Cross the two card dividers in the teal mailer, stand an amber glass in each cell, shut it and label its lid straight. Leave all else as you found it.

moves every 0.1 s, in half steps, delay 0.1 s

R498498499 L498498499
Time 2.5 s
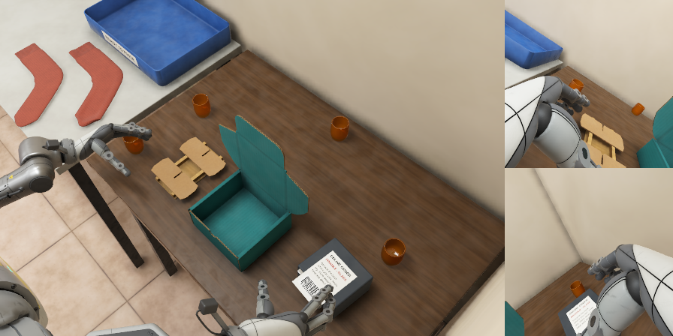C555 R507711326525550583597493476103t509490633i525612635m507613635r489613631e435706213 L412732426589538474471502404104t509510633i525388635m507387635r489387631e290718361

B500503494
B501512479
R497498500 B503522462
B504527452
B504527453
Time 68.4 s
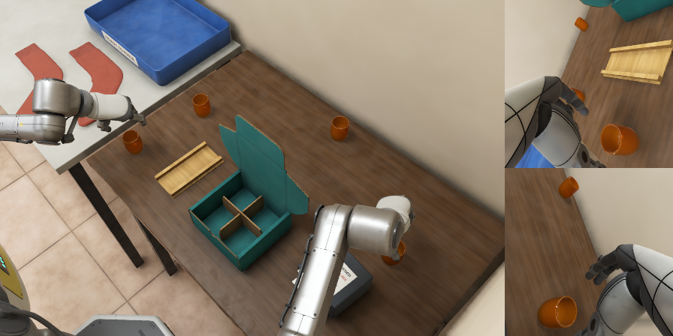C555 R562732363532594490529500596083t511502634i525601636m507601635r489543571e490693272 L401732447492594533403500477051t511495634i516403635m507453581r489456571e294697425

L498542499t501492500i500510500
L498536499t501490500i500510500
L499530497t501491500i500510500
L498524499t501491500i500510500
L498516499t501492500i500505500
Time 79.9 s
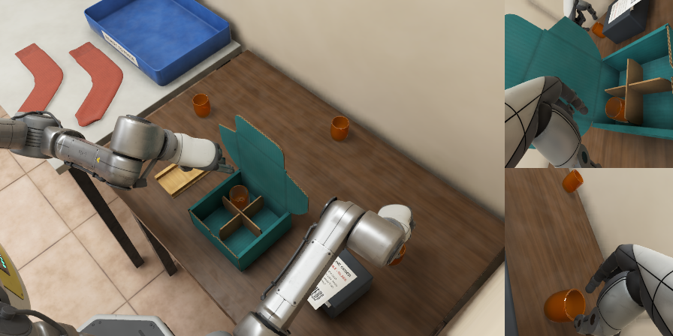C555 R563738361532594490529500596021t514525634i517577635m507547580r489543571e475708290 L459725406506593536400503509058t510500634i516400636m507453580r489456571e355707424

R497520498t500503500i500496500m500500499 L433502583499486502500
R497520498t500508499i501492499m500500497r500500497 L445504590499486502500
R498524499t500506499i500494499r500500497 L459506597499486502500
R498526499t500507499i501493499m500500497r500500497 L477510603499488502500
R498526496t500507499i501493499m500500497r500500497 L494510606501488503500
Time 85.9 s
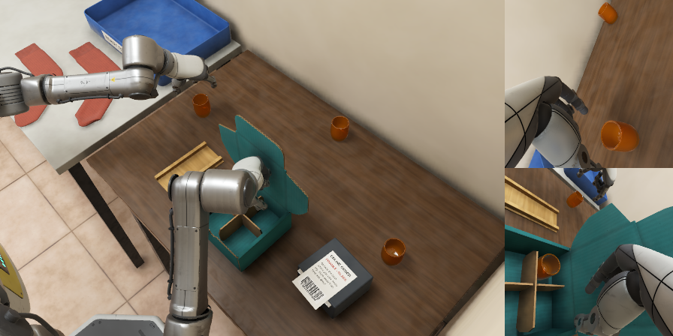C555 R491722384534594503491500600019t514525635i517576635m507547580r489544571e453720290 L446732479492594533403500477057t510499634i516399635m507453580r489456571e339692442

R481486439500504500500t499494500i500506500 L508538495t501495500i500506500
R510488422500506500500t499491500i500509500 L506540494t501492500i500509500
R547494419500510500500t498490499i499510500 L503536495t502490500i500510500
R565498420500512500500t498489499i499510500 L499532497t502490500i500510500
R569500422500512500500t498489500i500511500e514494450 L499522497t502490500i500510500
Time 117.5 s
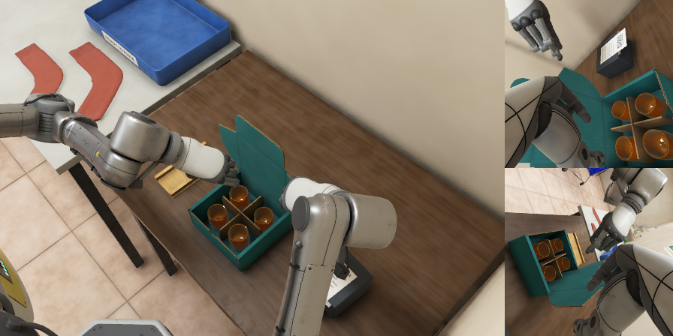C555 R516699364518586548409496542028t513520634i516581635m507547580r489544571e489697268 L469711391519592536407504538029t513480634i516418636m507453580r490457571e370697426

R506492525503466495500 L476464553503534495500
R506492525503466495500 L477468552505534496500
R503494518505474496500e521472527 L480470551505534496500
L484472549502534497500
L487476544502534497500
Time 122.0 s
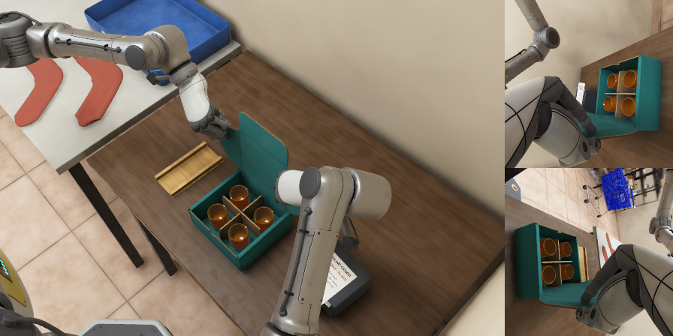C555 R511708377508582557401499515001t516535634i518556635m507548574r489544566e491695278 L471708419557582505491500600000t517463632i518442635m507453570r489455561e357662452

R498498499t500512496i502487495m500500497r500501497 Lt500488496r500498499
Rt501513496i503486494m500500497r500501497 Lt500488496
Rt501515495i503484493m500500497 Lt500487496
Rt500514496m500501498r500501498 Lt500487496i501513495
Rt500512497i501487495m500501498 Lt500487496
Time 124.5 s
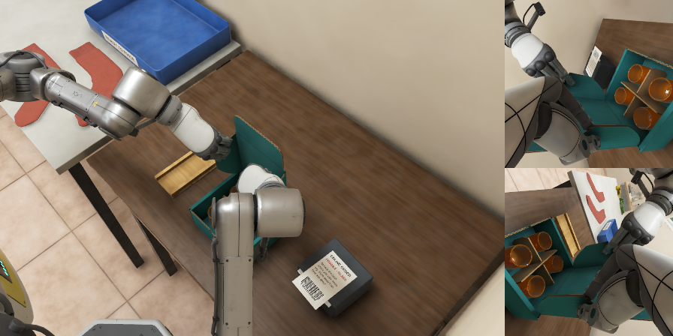C555 R498708377536582544422500563000t517538633i519552634m507549567r489546560e474711273 L471708406547582533442500581000t517461633i519446634m507452568r489453560e356681444

R517498487500476500500t500507498i501495498 L490498520500524500500t501486496
R506496494500490500500t500509497i501493497 L495496508t501486495
Rt499506498i500496499 Lt500489496i501508497
Rt499505498i500497499m500500501 Lt500494498i501502499m500499499
Rt499505498r500500501 Lt500494498i500502499m500499500
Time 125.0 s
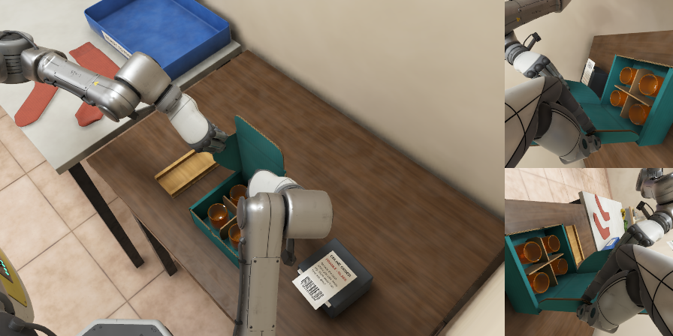C555 R501708375529582549414500551000t516538634i518553634m507549567r489546560e480706270 L469708409551582526454500589000t517461634i518447635m507452568r489453560e352671450

Rt500507499i501496499 Lt500494498r500501501
Rt500505499i501497499 Lt500496499i500502500
R498498496t500501500i500499500r500500499 L497498498t500499500i500501500r500499500
R498496496t500500499i499501500 L497496498t500501500i500500499r500499499
R498496496t500500499i499503500 L496496500i500499500
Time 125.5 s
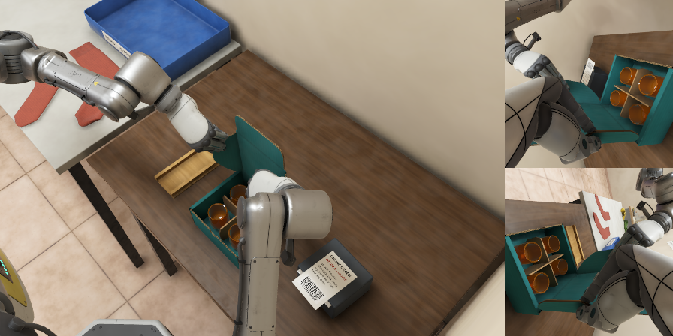C555 R501708375529582549414500552000t516536634i519552635m507549568r489546560e480706270 L469708409551582526454500589000t516463634i518446635m507451568r489453560e352671450

R498496496t500500499i499504500 L496496500t500500499i499494501
R498496496i499507502 L495496497i500496500
R496492495t500498500i499511502 L492492497t500502500i500493500
R492482486t499493500i498515499m500499504r500498504 L484480495t499506500i498485500m500502504r500502504
R492470476t498489500i498517499m500498507r500499506e501496494 L473468495499500502500t498510500i498482499m500502508r500502505
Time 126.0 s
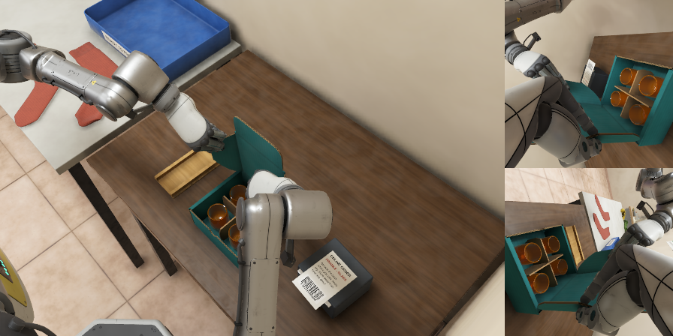C555 R501707374529582549414500552002t516534634i518556636m507549568r489546560e481705269 L468707409551582526454500589001t516465634i518445635m507451568r489453560e352671450

R489458469503504507500t499492501i499512499m500498506r500500507e504496490 L465452499494496506500t498511500i498483500m500501504r500501506
R490454470505510515500t499497500i499508500m500498504r500499506e502498489 L465446506486492510500t498511500i499487500m500502504r500501506
R496462481504514524500t500501500m500499503r500499505 L478454519479488515500t498510500i499489501m499501504r500501505
R500472493505518529500i500502500r500499503 L491464530474484519500t499508500i500491500m499500506r500502504
R503480499507520530500t500502500m500500502 L498470534473482521500t499504500i500495500
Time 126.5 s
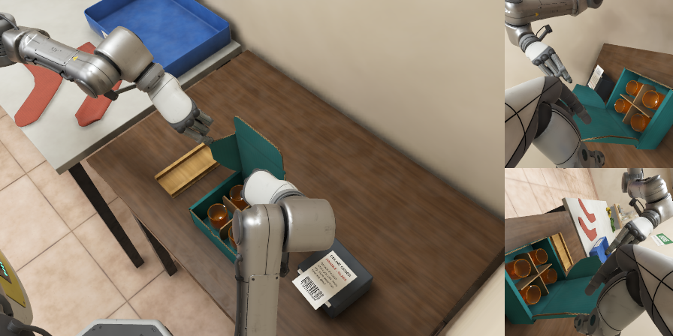C555 R499697367522584549420487558018t514525634i516573635m507545577r489544570e481705266 L461695411542589519447506585030t513482634i516419635m507454577r489456569e347662454

R503482499507520530500t500502500m500501502 L499472532473484521500t500501500m500499502
R501482498507520530500t500502500r500500501 L498470529474484519500t500499500
R500480500508520529500 L498472529476482520500t500498500
R500482500508520529500m500501501 L502480527475482522500
R500484500508520529500e477518514 L507486523474484519500
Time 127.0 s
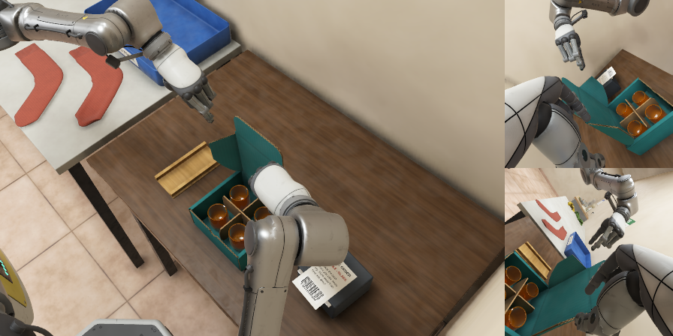C555 R499693368509585551437465569016t515527634i517574635m507546579r489544571e476709267 L460689419523597503434514574033t513484634i516416635m507453580r489457571e348653456

R500484500507520530500e476518516 L509492520474484519500
R503482499505520529500e478516512 L510498518474482519500
R503482499508520529500 L513502513474482519500
R500484500508520529500 L516508508476484520500
R500486500507520530500 L520514506476484520500
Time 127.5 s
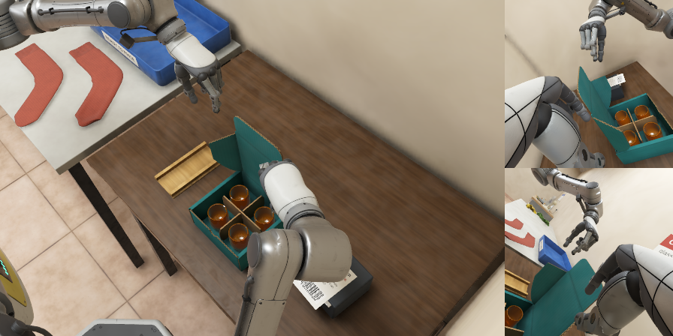C555 R499688368494582557467444576017t515527634i517574635m507547580r489544572e470713269 L462688423505597478419517556033t513483634i516416635m507453580r489457571e353652456

R502486501507520530500 L521518504474482519500
R502484501508520529500 L522522502474482519500
R501484503508520529500 L524526499474484519500
R501486503508520529500 L527528495476484520500
R500488504505520529500 L527530495476482520500
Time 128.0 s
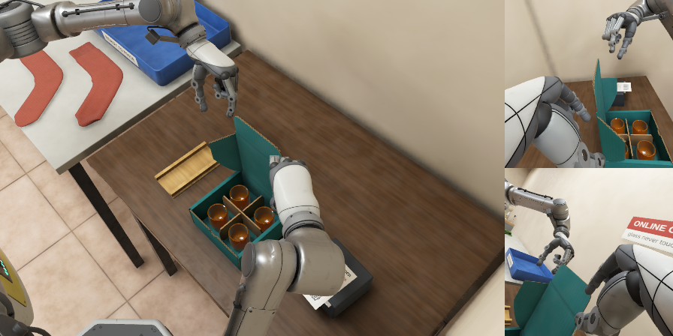C555 R500684369484575564496435576017t515528634i517574635m507547580r489544572e462718272 L468693423493589456409513540033t513483634i516416635m507453580r489457571e362656453

R501488506505520529500e466516531 L525530497474482519500
R504488509508520529500 L524530496474482519500
R503492514508520529500e473510521 L524530496477482518500
R503494518508520529500e482508505 L521526497480486516500
R504496524508520529500e487506506 L509514496487492509500
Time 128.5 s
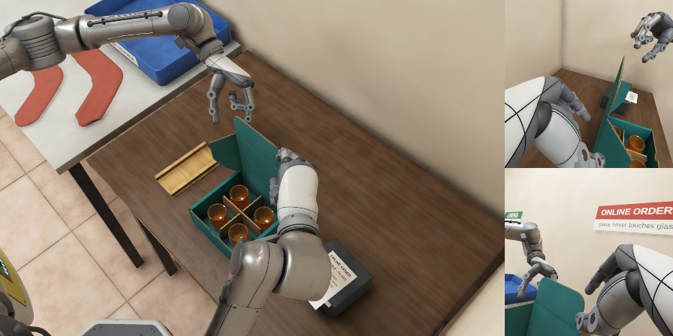C555 R501681373476564573532435568016t515528634i517574635m507547580r489544572e454722278 L476702422486572432402501522033t513483634i516416635m507453580r489457571e372662448

R507500530507520530500e490504505 L502502497
R508500533507520530500e493500503
R505500529506518525500e495500504
R504500517504510512500e497502505
R500498504502504504500e500502504
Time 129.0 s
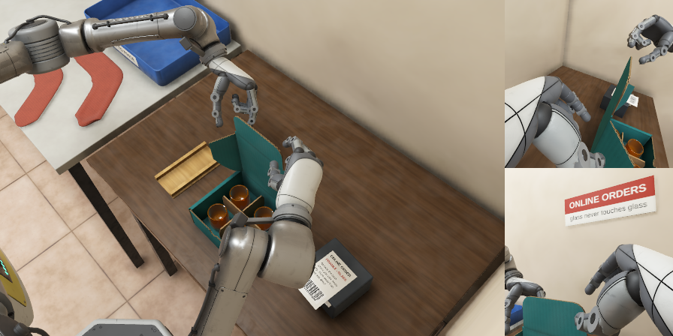C555 R503681380474554580558442558016t515528634i517574635m507547580r489544572e451723278 L477703421486569429402500519033t513483634i516416635m507453580r489457571e374663447

R498498499e501500503
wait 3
L497498498
hold
hold
R489508510e500500496
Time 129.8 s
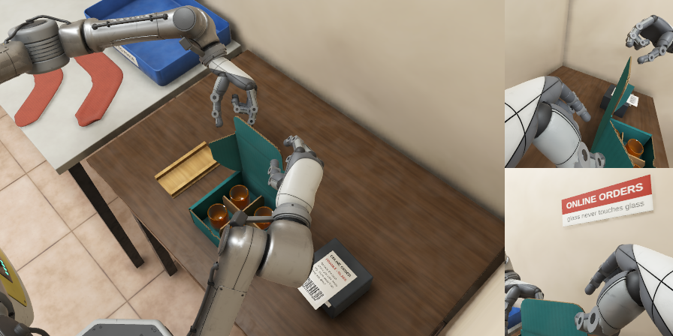C555 R503681381474552581560443556016t515528634i517574635m507547580r489544572e451723278 L477703421486569429402500519033t513483634i516416635m507453580r489457571e373663447

R480518521499502497500t501503500i500497500e499500490
R482518524t501504500i500496500e496502500
R489516521i500496500
R492514521t501503500i500496500e498500511
R490512520t501503500i500496500e502500504
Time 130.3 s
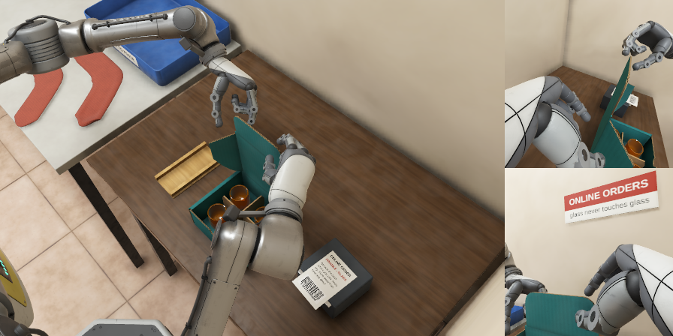C555 R500684386475553581560442556012t515531634i517571635m507547580r489544572e449723278 L477703421486569429402500519033t513483634i516416635m507453580r489457571e373663447

R494506510i500495500
Rt500503500i500495500
Rt500503500i500495500
Rt501503500i501495500
Rt501503500i501495500
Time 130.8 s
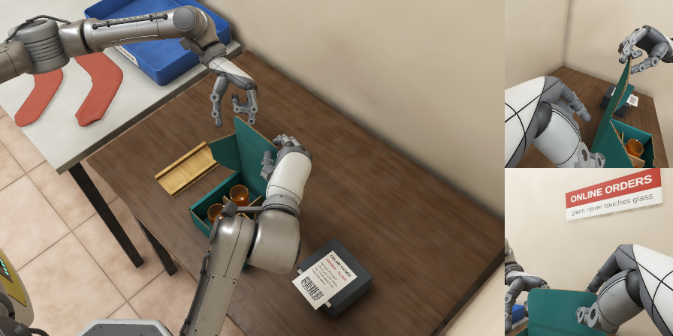C555 R499687389475553581560442556004t516535634i517563636m507547580r489544572e449723278 L477703421486569429402500519033t513483634i516416635m507453580r489457571e373663447

Rt501503500i501495500
Rt500503501i500495500
Rt500499500i500498499
Rt500506498i501492497m500500499r500500499
Rt501513495i503485494m500500497r500500497
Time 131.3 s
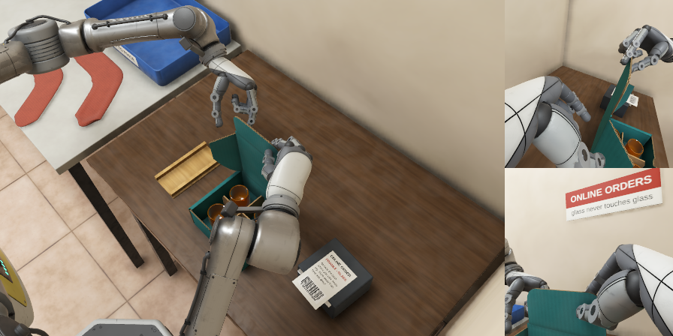C555 R499686389475553581560442556000t516537635i517560637m507547580r489544572e449723278 L477703421486569429402500519033t513483634i516416635m507453580r489457571e373663447

Rt502520493i503485493m500500496
Rt502521493i502489495r500500497
R490502489509500494500t502520493i501491495m500500497r500500497
R474506477517500485500t502517494i502488494m500500497r500500497
R469512471522500476500t501514495m500500497r500500497
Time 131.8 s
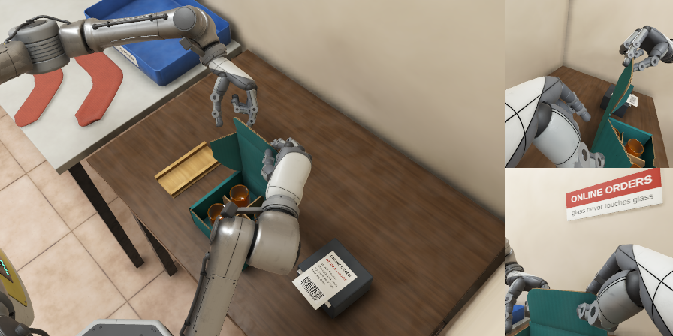C555 R499687388476552582559441555000t517540633i518556635m507547575r489544567e448724277 L477704421486569429402500519033t513483634i516416635m507453580r489457571e373663447

R469520471524500473500t501513496i503485494m500500497r500501497
R473528476526500474500t501512496m500500497r500501497
R477534481526498474500t500511496i502483493m500500497r500501497
R481534488522498476500t500509497i502483493m500501497
R493542493516500482500t500507498r500501498e567458427
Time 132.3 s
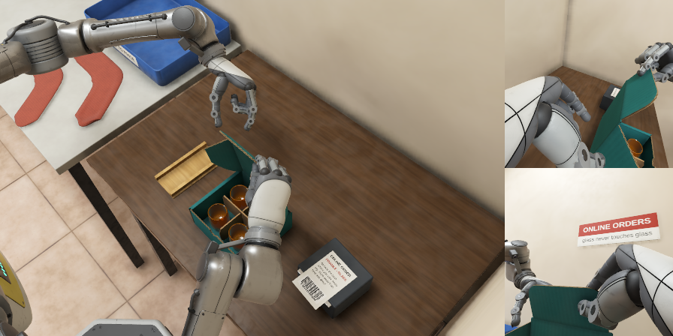C555 R491691382487536592542418539000t518545632i518559636m507547570r489545562e444724257 L477703421486569429402500519033t513483634i516416635m507453580r489457571e374663447

R497544493512500484500t499506498m500501498e506492483
R495536497517500480500t499507498i500481492r500501499e428536547
R492530495523498474500t500508497i500482492
R493534496524498473500t500510496i502484493e420532587
R498536499524500473500t501512495e463514571
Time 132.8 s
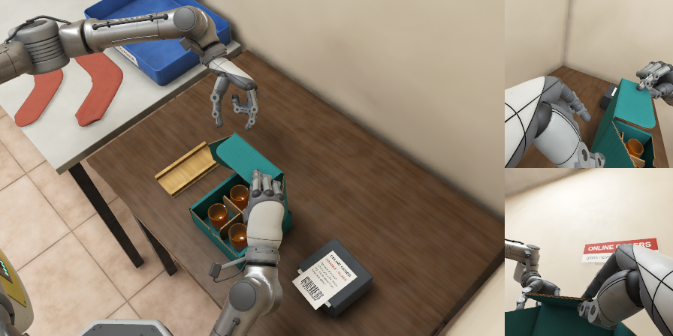C555 R490700380493522597525406523000t517541633i518557635m507549567r489546560e437726258 L477703421486569429402500519033t513483634i516416635m507453580r489457571e374663447

R502526501522500476500t501512495e492506550
R504514500518500483500t501513495e506502535
R503492499506498494500t501513496
R501466498492498505500t501513496
R503450499484500514500t501513496
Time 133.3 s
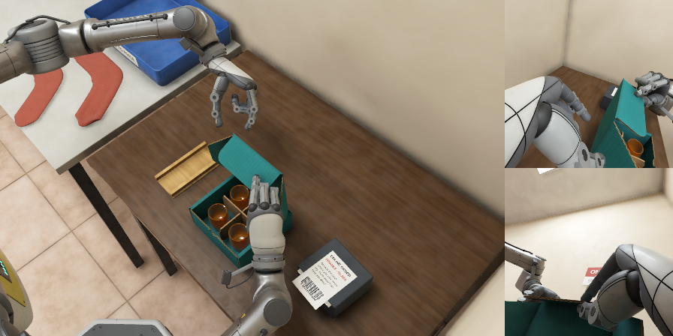C555 R490703381495506600507400506000t517541633i518556635m507549567r489546560e432727269 L477703421486569429402500519033t513483634i516416635m507453580r489457571e374663447

R505446503484502518500t501512496
R503462502490500512500t501511496
R500484500497500505500t500511496
R498494499t500511496
Rt500511496
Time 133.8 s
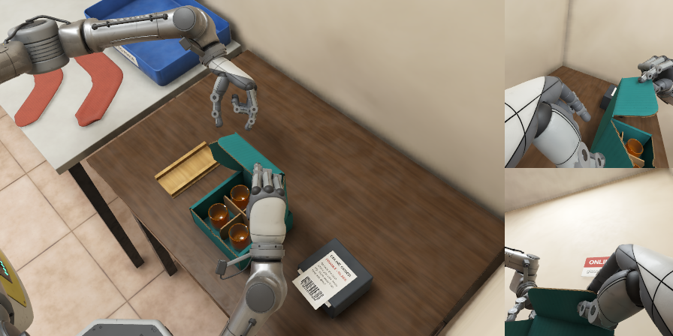C555 R491694381494516599518403517000t517542633i518556635m507549567r489546560e441725259 L477703421486569429402500519033t513483634i516416635m507453580r489457571e374663447

Rt500511496
Rt500511496
Rt500511496
R497496498t500511496
Rt500511496
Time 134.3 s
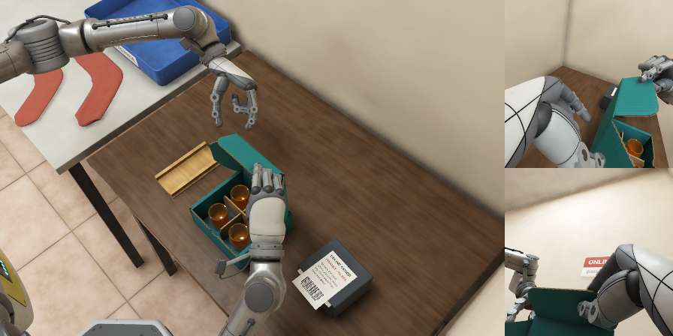C555 R491694381494516599518403516000t517542633i518556635m507549567r489546560e441725259 L477703421486569429402500519033t513483634i516416635m507453580r489457571e373663447

Rt500511496
Rt500511496
Rt500511496
Rt500506498i502491497
R499498497t500501500i500498500
R498498496t500499500i500500499
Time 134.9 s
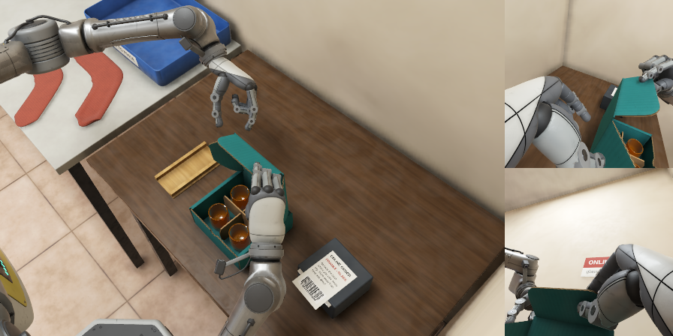C555 R491694381494516599518403516000t517542633i518557635m507549567r489546560e441725259 L477703421486569429402500519033t513483634i516416635m507453580r489457571e373663447

R498498496i500500499
R499498494t500499500i500500499
R499498494t500499500i500501500
R499496487t499496500i499504500
R501494472t499491500i499511500m500500502r500498504
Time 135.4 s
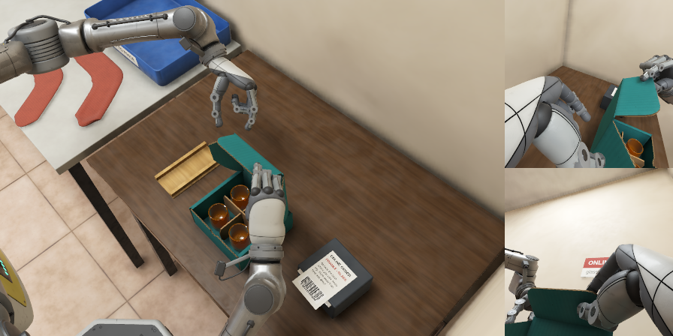C555 R491693380494515599518403516000t517540633i518559635m507549567r489546560e440725258 L477703421486569429402500519033t513483634i516416635m507453580r489457571e373663447

R508492453497498501500t498488501i499514500m500499508r500497507e513490461
R523488437492494502500t498487501i499513501m500499505r500498508e539474435
R540486436483490504500t498487500i500511500m500499508r500499506
R558490456474486507500t498488500i500510500r500500504
R558494480476486508500i500508500m499500505
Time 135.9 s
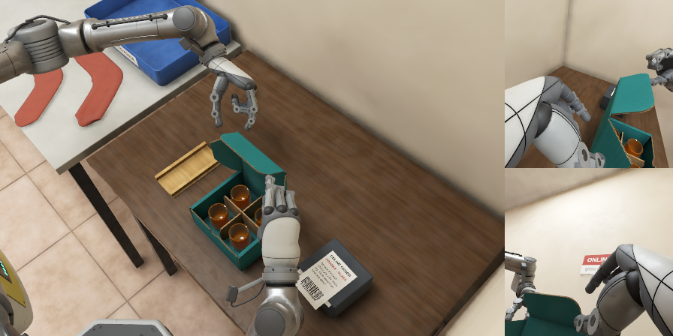C555 R496692368489522597519405524021t514524634i516576636m507547575r489543569e448719244 L477703421486569429402500519033t513483634i516416635m507453580r489457571e374663447

R532496494485492505500
R507496500t500499500
R496496500m500500501
Rt500501500
hold
